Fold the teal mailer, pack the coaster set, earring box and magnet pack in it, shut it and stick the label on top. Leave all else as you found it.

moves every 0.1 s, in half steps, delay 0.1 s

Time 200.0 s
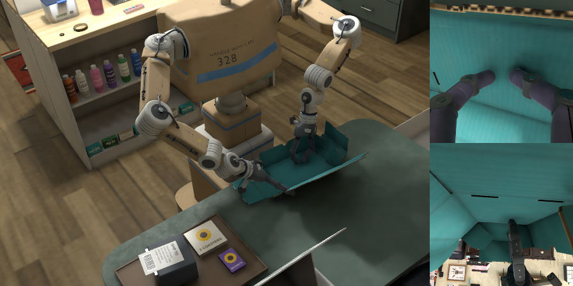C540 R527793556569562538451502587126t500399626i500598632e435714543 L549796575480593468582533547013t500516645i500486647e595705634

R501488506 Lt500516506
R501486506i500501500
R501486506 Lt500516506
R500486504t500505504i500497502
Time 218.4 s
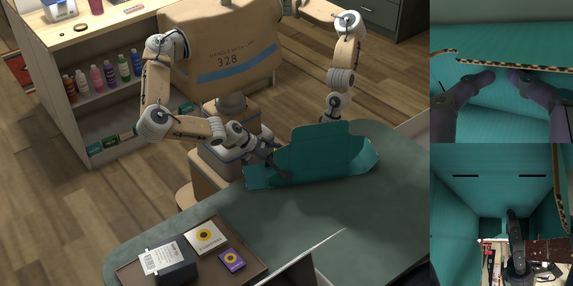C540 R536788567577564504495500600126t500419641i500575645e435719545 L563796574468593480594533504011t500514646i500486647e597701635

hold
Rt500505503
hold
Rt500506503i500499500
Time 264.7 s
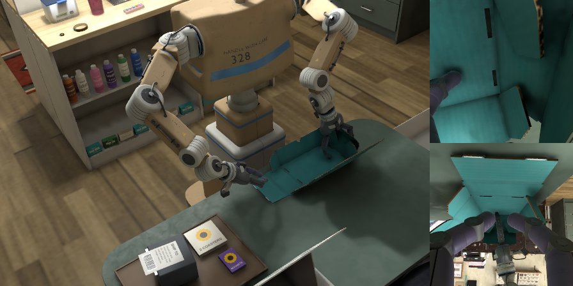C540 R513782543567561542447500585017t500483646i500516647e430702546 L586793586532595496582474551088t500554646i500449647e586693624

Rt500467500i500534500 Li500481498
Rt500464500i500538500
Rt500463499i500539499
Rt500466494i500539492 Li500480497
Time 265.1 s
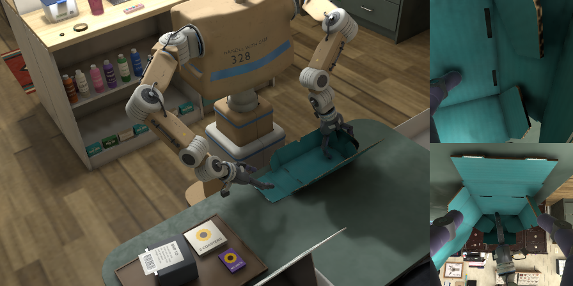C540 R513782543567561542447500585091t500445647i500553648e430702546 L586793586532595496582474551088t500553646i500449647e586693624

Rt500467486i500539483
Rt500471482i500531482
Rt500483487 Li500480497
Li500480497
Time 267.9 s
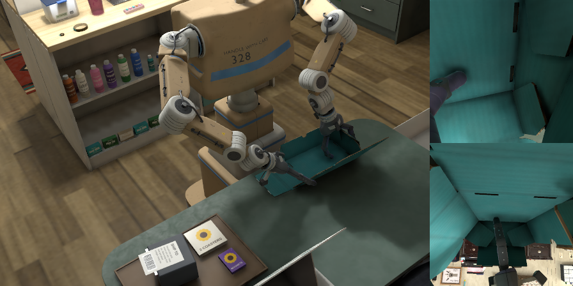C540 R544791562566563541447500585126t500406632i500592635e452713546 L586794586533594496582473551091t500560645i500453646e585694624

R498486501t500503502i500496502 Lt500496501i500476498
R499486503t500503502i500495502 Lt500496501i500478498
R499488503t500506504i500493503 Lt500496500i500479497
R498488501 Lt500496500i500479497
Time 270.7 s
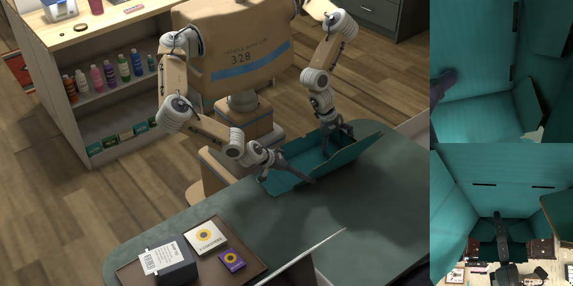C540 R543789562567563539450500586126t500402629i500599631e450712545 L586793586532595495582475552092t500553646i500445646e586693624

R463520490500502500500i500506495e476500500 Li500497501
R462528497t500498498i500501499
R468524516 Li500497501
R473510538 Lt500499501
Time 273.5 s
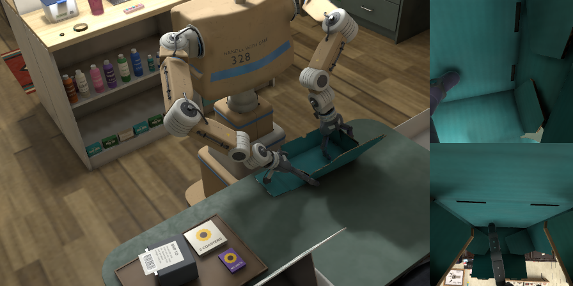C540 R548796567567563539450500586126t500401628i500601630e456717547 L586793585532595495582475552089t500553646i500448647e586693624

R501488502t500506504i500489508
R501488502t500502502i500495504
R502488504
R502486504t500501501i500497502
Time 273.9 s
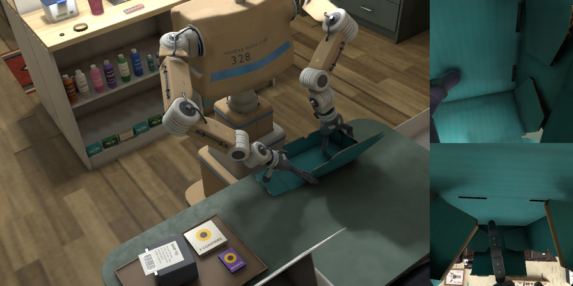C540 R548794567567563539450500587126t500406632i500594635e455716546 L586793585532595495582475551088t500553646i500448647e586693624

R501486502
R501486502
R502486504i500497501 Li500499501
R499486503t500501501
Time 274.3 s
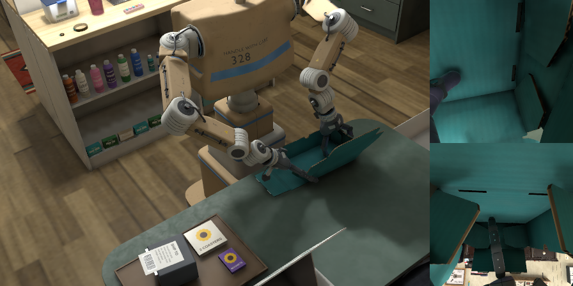C540 R547793567568563539450500587126t500406632i500592636e454715546 L586793585532595495582475551088t500553646i500448647e586693624

R499486503t500502501 Lt500499500
R499488503t500508506i500491504
R499488503t500508506i500490505
R499488503t500507505i500490505 Li500498501
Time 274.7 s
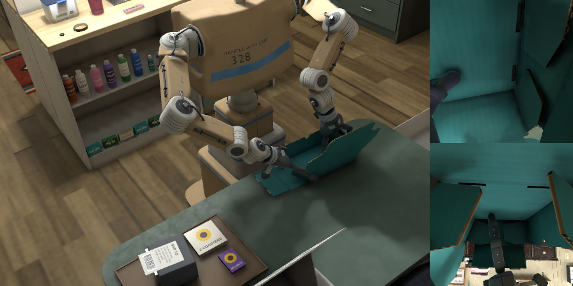C540 R547790567568563538451500587126t500411636i500586638e453714546 L586793585532595495582475551088t500553646i500448647e586693624

R499488503t500506503i500491504 Lt500500499
R502488504t500506503i500491504
R502486504t500506503i500491504
R501488502t500506503i500491504 Li500498500
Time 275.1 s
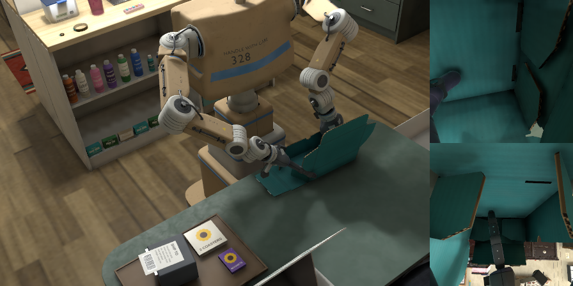C540 R547789567568563539451499587126t500418640i500579642e452713545 L586793585532595495582475552088t500553645i500449647e586693624

Rt500509505i500488505 Li500497500
Rt500511507i500486507 Lt500499501
Rt500511506i500487506
Rt500511505i500484506 Li500496501
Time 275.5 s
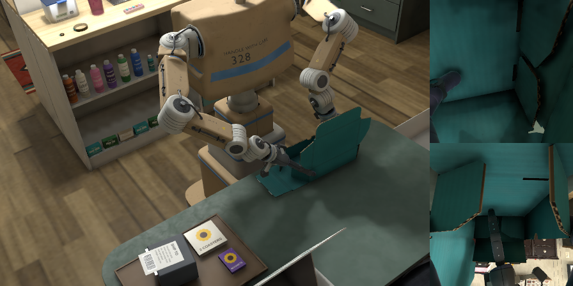C540 R546788567568563539451499587126t500425645i500573646e451712545 L586793585532595495582475552088t500553646i500449646e586694624

Rt500510503i500483505
Rt500513504i500479506
Li500495501
Ri500479506
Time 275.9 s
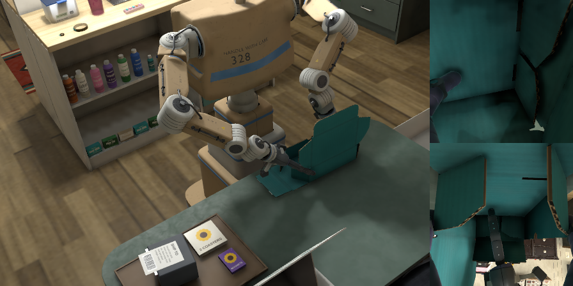C540 R546788567568563539451500587126t500427646i500572646e451712545 L586793585532594495582475552088t500553646i500449646e586694624

Li500494501
L500506509t500498500i500495501
L500486511501504502500
L499464512497506508500i500500501
R502498504 L500446509493506514500t500493500i500512500
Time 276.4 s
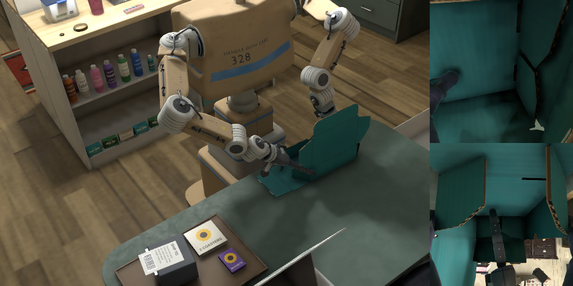C540 R547788567568563539450500587126t500426646i500572647e452712545 L586790586529595493583478551090t500552646i500446647e590690626

L498444510490506517500t500486500i500524498
L499448512488504523500t500478499i500534495
L497448512487500530500t500478498i500531494
Rt500511504i500478506 L497452512484500533500t500489499i500511499
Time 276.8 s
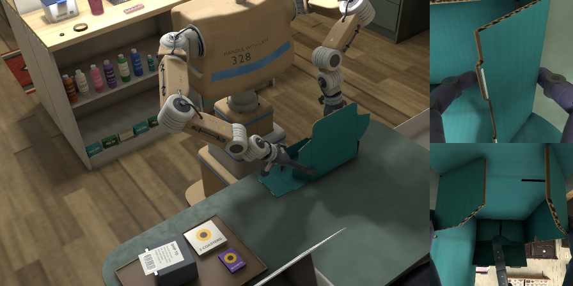C540 R546787567568562539450500587126t500426646i500572647e451712545 L586780588513598484587497550044t500539646i500478644e605682635

L494458511483502536500t500501500i500495503
L494466511481502541500t500501500i500479504
L497474512480500544500t500495499i500486502
L499480513480500544500
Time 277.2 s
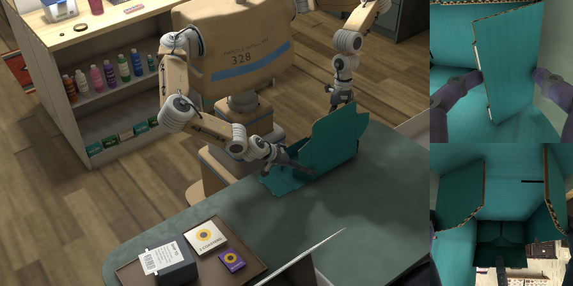C540 R547788567568563539450500587126t500425646i500571647e452712545 L584772590485594471584528547055t500539646i500467647e623683652

L502482514478502545500t500495500i500502500
L503488516478502545500t500499500i500501500
L505492515478502545500t500495499i500509498e539554583
L507496515478502545500t500495500i500505500e528552573
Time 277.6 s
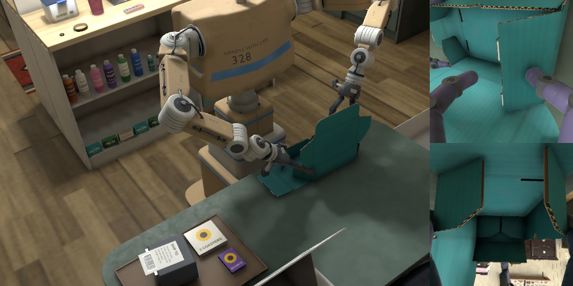C540 R547788567567563539450500587126t500425646i500571647e452712545 L584769592456579457569560539048t500533646i500469646e634693671

L508500514478502545500t500490500i500504500
L509504516476502544500t500496501i500503501
L509506516476500539500t500496500i500504500
L505504511487500525500i500502500
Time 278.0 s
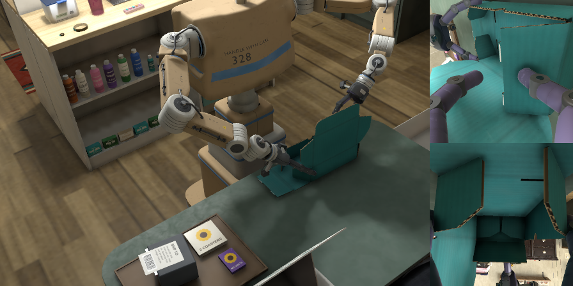C540 R547788567567563539450500587126t500425646i500571647e452712545 L585769595435553446547584527035t500526646i500474646e637705684

Lt500492498i500510497
L496498500499500503500t500486496i500518494
Ri500478505 Lt500486495i500520493
Lt500506502i500494503
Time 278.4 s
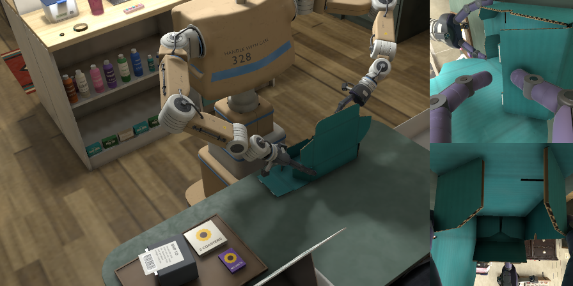C540 R547788567567563539450500587126t500425646i500571647e452712545 L585770595432549445543587525007t500513642i500490642e637707685

Lt500511504
hold
L496498502
hold
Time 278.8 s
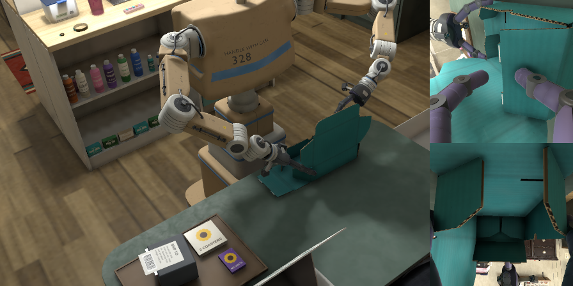C540 R547788567567563539450500587126t500425646i500571647e452712545 L585770595432549445543587525029t500523646i500478647e637707685

hold
L511512510498500501500
L526526519497500503500t500503500i500498500
L528536518499500503500
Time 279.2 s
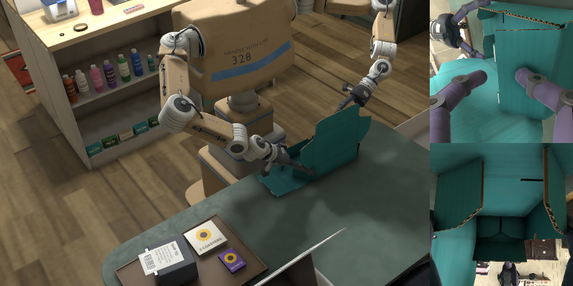C540 R547788567567563539450500587126t500425646i500571647e452712545 L588773597432548445542587524031t500524646i500477647e637708686

L518538512504502498500t500505500i500496500
L503534501508502488500
L489532496514502478500t500510502i500497500
Rt500512504i500477506 L483514492519500465500t500502501e497464460
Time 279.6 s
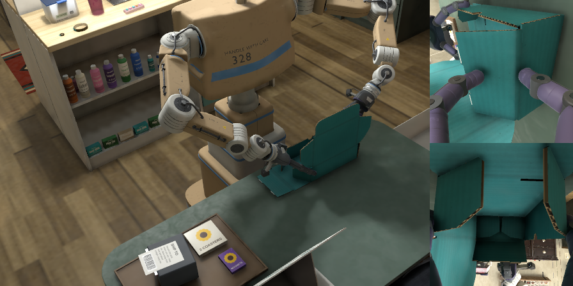C540 R547788567567563539450500587126t500425646i500571647e452712545 L590780598434554448547584527038t500528646i500473647e636710685

L482504493523498457500e495450450
L482502495523496453500t500499500e489450437
L485502496522496455500e482454431
L490500498513498470500
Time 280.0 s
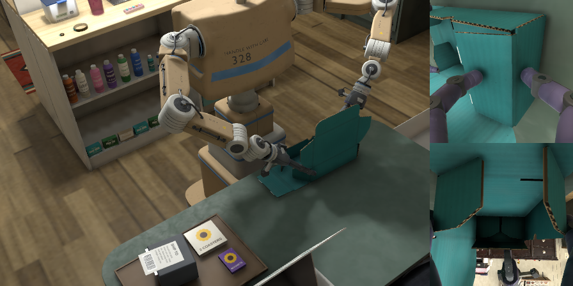C540 R547788567567563539450500587126t500424645i500571648e452712545 L588783597458581459571558541041t500529646i500472647e635699672

Lt500499499
hold
L498498501502500499500
hold
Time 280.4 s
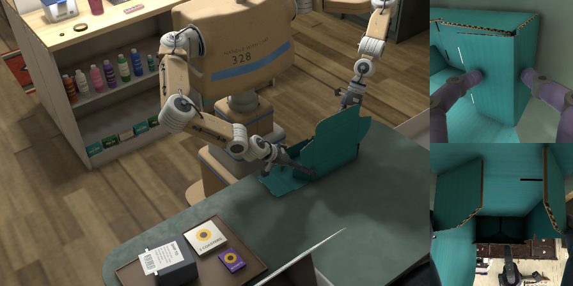C540 R547788567567563539450500587126t500424645i500570648e452712545 L587783596462584460573553542040t500529646i500472647e634697670

Lt500499500
Rt500509503i500483504
Rt500503501i500494502
Rt500499500i500501500
Rt500497499i500503499 Lt500498500
Ri500502499
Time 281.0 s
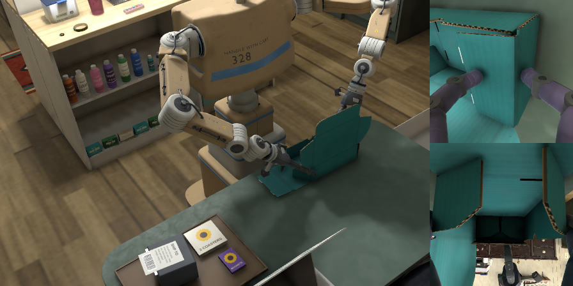C540 R547788567567563539450500587126t500422644i500573647e452712545 L587783596462584461573553542040t500529646i500472647e634697669

Ri500501499
hold
Li500502499
Rt500501500
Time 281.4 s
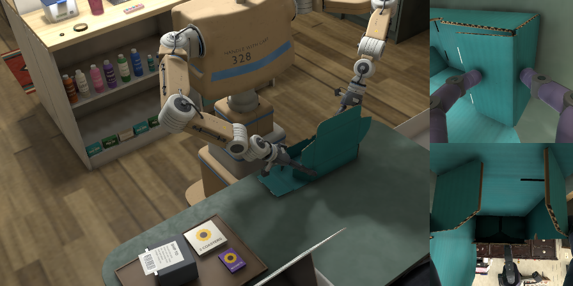C540 R547788567567563539450500587126t500420643i500575646e452712545 L587783596462584461573553542040t500528646i500471647e634697669

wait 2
Rt500501500 Li500502500
Ri500498501
hold
Lt500499500
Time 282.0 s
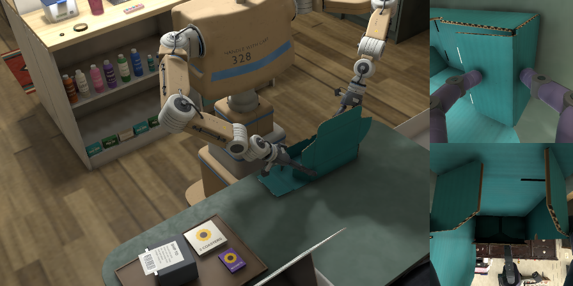C540 R547788567567563539450500587126t500420643i500575646e452712545 L587783596462584461573553542040t500528647i500472647e634697669

Lt500500501
Rt500501501i500498501 Lt500500501i500503500
R498496501 Lt500500499
R496496500 Lt500500499
Ri500497501
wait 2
Rt500502501
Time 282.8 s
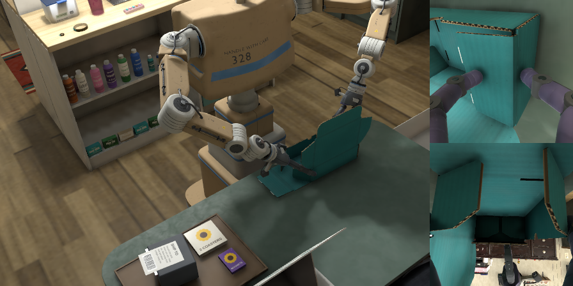C540 R547788567568563539450500587126t500421643i500574646e451712545 L587783596462584461573553542040t500528646i500472647e634697669

hold
hold
Rt500502500
hold
hold
Ri500499501
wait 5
Rt500502501i500497500 Li500502499
hold
Rt500503502
Rt500504502 Lt500499501
Ri500498501 Li500502500
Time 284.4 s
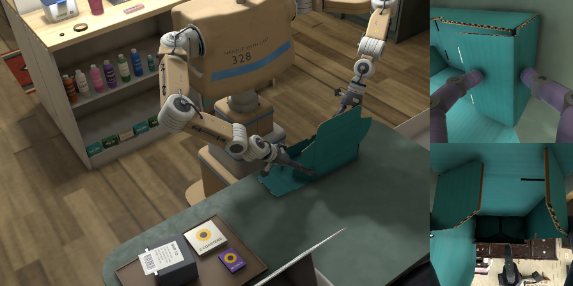C540 R547788567568563539451500587126t500422644i500574646e451712545 L587783596462584461573553542040t500529646i500472646e634697669

Rt500504502
Rt500504502 Lt500499500
hold
hold
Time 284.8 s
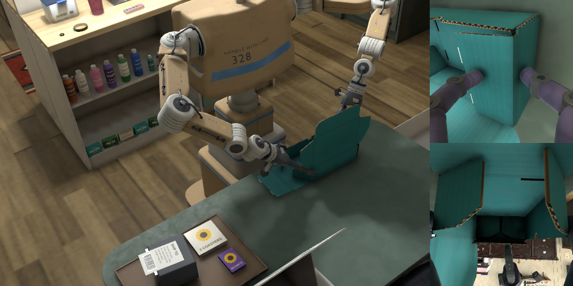C540 R546788567568563538451500587126t500423645i500574646e451712545 L587783596462584461573553542040t500528646i500472646e634697669

hold
Lt500500499
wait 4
Ri500498502
Li500501500
Lt500499500
hold
Ri500496501
L499498503499500498500
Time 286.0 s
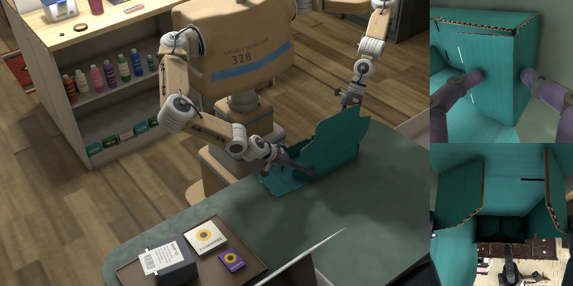C540 R546788567568563539451500587126t500423645i500575646e451712545 L587783596462584461573553542039t500528646i500473646e634697669

L494502501508500483500t500499500
Rt500502501 L490506498517498464500
L488508497521498453500
L489512496524498450500t500498500
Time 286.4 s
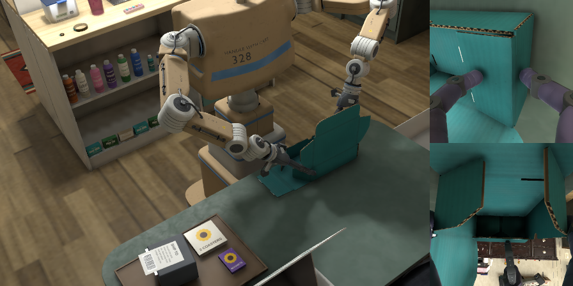C540 R547788567568563539450500587126t500423645i500574646e451712545 L586784596481593469582532547038t500527646i500473646e628692657

L492518497524498450500t500497499i500505499
L495522498524500450500t500495498i500508498e395484391
L499530503518500461500t500495499
Ri500498500 L502536505510500478500t500496499i500506499
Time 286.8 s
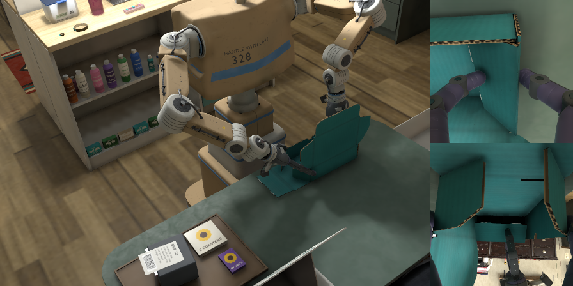C540 R546788567568563539450500587126t500424645i500574646e451712545 L586790596513598484587497550029t500524645i500478645e609690637

Rt500501500 L505530506502500495500t500495500i500505500
L508516508495500504500t500495499i500506499
L510504507491500510500t500495499i500506499
L509500509489500514500t500495499i500508499
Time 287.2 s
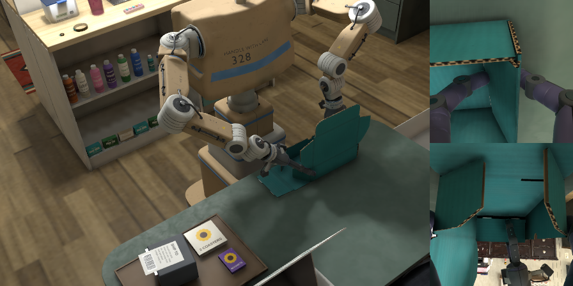C540 R546788567568563539450500587126t500423645i500574646e451712545 L587794596513598483587497550023t500520645i500481645e609692636

Ri500499501 L506498508486500513500t500494499i500509498
L508498508486500513500t500494499i500512497
L508498508489500514500t500493498i500514495
L505496506489498514500t500492498i500516495
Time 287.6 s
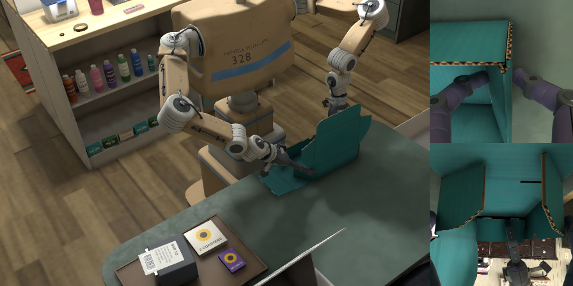C540 R546788567568563539450500587126t500424645i500573646e451712545 L589794597502596473586512549021t500518645i500481646e620694646

Rt500501501i500499500 L502496505491498509500t500492497i500517494
Ri500501500 L502496504495500504500t500491497i500518493
Ri500501500 Lt500490496i500520492
Lt500489496i500521492
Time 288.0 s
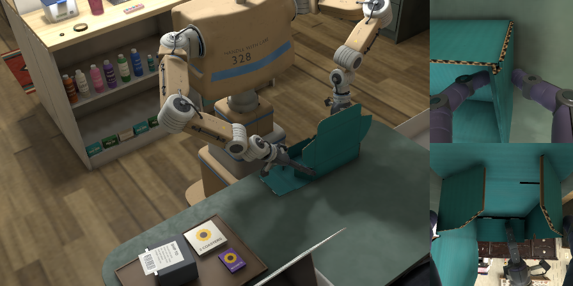C540 R546788567568563539450500587126t500424645i500574646e451712545 L589794598499595470585517549018t500517644i500482646e623695650

Rt500497499 Lt500488496i500521491
Rt500496498 Lt500486495i500522490
Lt500485495i500523490
Rt500499499i500502499 Lt500485494i500525488
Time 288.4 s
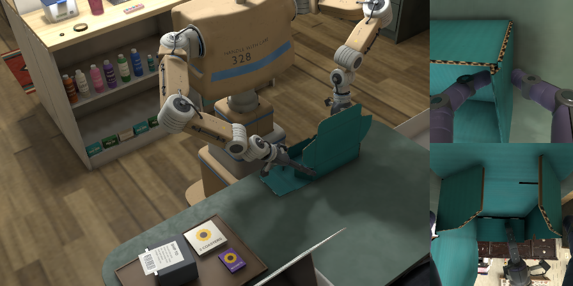C540 R546788567568563539450500587126t500421644i500574646e451712545 L589794598498595470585517549016t500516644i500483646e623695650

hold
Rt500501500 Lt500485493i500527486
Ri500502499 Lt500484493i500528486
Lt500483493i500529485
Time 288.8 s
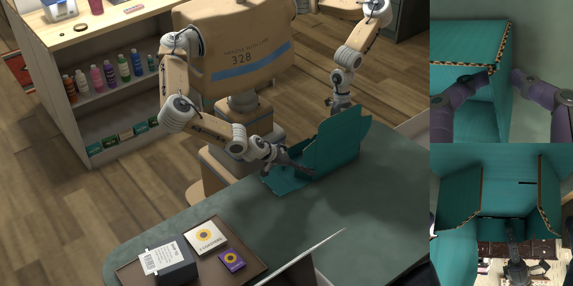C540 R546788567568563539450500587126t500422644i500576645e451712545 L589794598499595470585517549015t500515644i500484646e623695650

Li500530484
Lt500482492i500531483
Li500532482
Lt500482491i500533481
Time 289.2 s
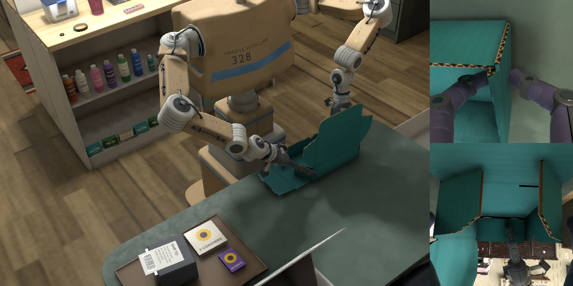C540 R546788567568563539450500587126t500422644i500577645e451712545 L589794598499595470585517549013t500514644i500485646e623695650

hold
Lt500480490i500533480
Li500534479
hold
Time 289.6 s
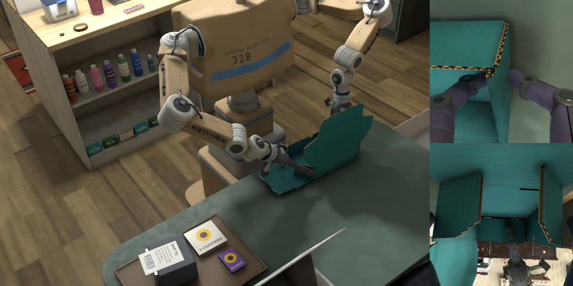C540 R546788567568563539450500587126t500422644i500577645e451712545 L589794598498595470585517549011t500513643i500486645e623695650

hold
R489498494499500503500 L500500504505500491500
R478500486497500503500t500503502i500498501 L501502506510500483500
R474502485497500503500t500507503i500492503 L499500503507500486500
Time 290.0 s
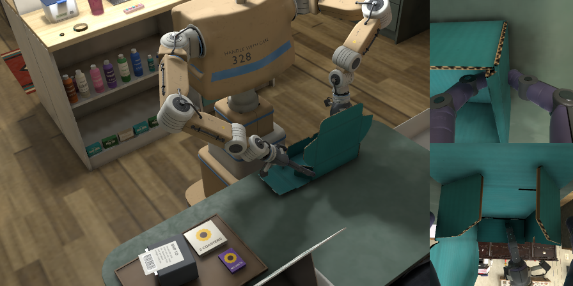C540 R544788565567564538451500587126t500422644i500577645e450711545 L589794598504596473586510550010t500512643i500487645e620694646

R478502490497498503500t500506502i500494502 L498496501502500495500
R482502493497498503500t500506502i500491503 Lt500484492i500531481
R483502492498500505500t500515504i500478505 Lt500489496i500523488
R489500496t500503501i500495501 Lt500496499i500514493
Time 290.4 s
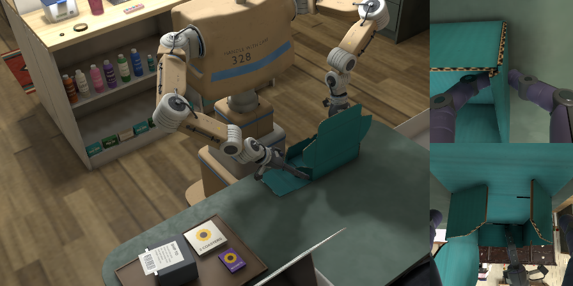C540 R540790563565567537450500587116t500433648i500565649e448710545 L589794598507596474586507550009t500513643i500487645e618694644

Rt500507501i500489502 L499498503
Rt500492497i500512496 Lt500494498
Rt500497498i500507497 Lt500491498i500516493
Rt500500499i500502498
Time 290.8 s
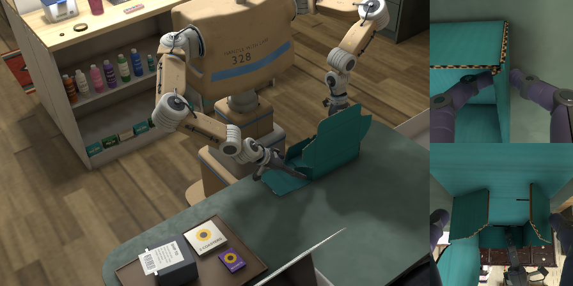C540 R539790563564567537450500587116t500432647i500565648e447710545 L589794598507596474586507550011t500514645i500487645e618694644

Rt500504499i500500498
Ri500498499
R501496502t500507500i500494501
Rt500499500i500501500
Rt500505501i500491501 Lt500490496i500519491
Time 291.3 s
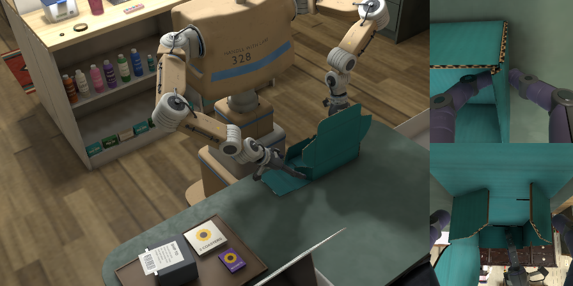C540 R540790563564567537450500587105t500439647i500561648e448710545 L589794598507596474586507550011t500514645i500486645e618694644

Rt500501500i500498499 Lt500492497i500517492
R502498504t500509501i500487501
Rt500500499i500502499
Rt500506500i500490500
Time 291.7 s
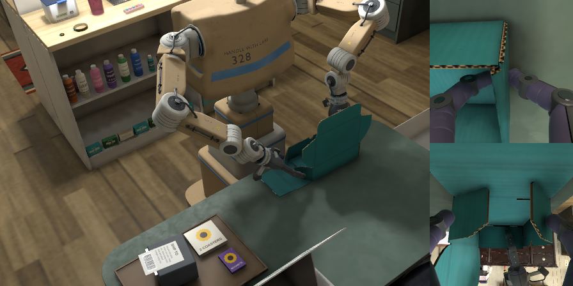C540 R540790563564567537450500587094t500443647i500554648e448710545 L589794598507596474586507550011t500513645i500487645e618694644

Rt500514500i500478499
R502496504t500518500i500474499
Rt500522498i500469495
R504496505t500495499i500512499 Lt500491496i500519491
